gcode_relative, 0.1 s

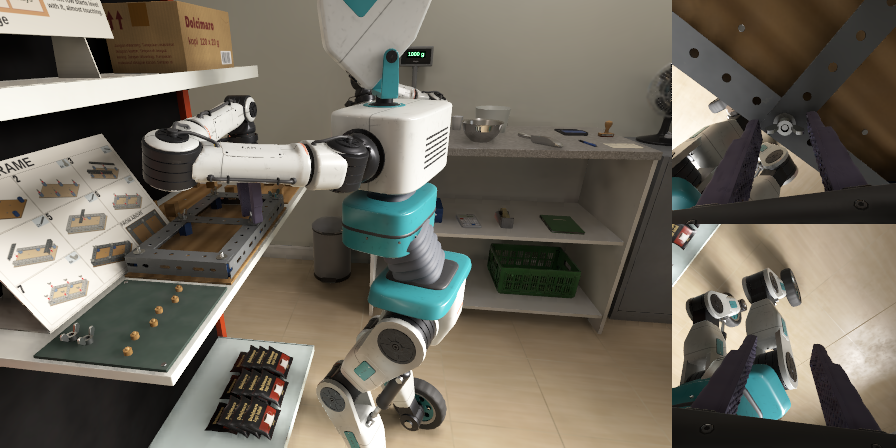R 231 -294 107, -26 14 -96, -49 -87 0, 56. L 327 218 63, 0 -1 -100, 94 -34 0, 47. Base. Camera -322 892 435, 47 -79 -40, -86 -51 -1

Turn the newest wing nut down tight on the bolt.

T2 G91 G1 X0.3 Y0.2 Z0.1 A-0.2 B0.1 C4.2 S7.3
